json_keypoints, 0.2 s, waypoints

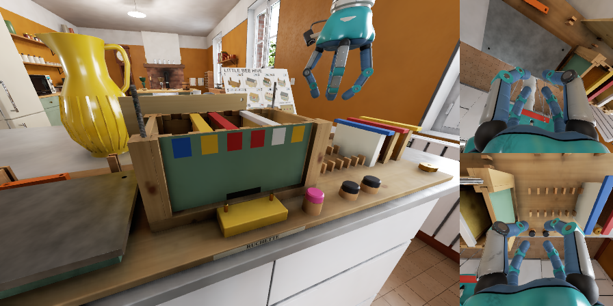R 437 -321 184, 0 1 -100, -68 -73 0, 38, tips 0 -26 123, 26 0 123, 0 26 124, -25 0 123. L 409 167 260, 1 0 -100, 97 -22 1, 30, tips 0 22 123, 22 0 123, 0 -22 123, -22 0 123. Base. Head -17 24. Camera 165 -27 208, 87 -27 -41, -30 -96 0
{"right": {"points": [437.3, -321.4, 304.4, 456.8, -299.6, 184.5, 417.2, -341.9, 184.3], "thumb": [0.0, -25.7, 123.1], "index": [25.5, 0.0, 123.3], "middle": [0.0, 25.7, 123.6], "ring": [-25.3, 0.0, 123.4]}, "left": {"points": [407.8, 166.7, 379.8, 433.3, 161.6, 260.0, 384.5, 172.8, 259.6], "thumb": [0.0, 21.9, 123.3], "index": [21.6, 0.0, 123.1], "middle": [0.0, -21.6, 123.1], "ring": [-21.5, 0.0, 122.7]}, "base": [0.0, 0.0, 0.000], "head": [-0.300, 0.419]}

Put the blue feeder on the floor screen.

{"right": {"points": [447.9, -379.1, 304.3, 468.2, -357.9, 184.4, 428.9, -399.9, 184.1], "thumb": [0.0, -25.8, 123.1], "index": [25.6, 0.0, 123.2], "middle": [0.0, 26.1, 123.5], "ring": [-25.3, 0.0, 123.6]}, "left": {"points": [407.8, 166.8, 379.7, 433.4, 161.7, 259.9, 384.4, 172.9, 259.5], "thumb": [0.0, 22.4, 123.2], "index": [21.7, 0.0, 123.1], "middle": [0.0, -21.7, 123.1], "ring": [-21.6, 0.0, 122.7]}, "base": [-0.1, 0.0, 0.001], "head": [-0.298, 0.419]}
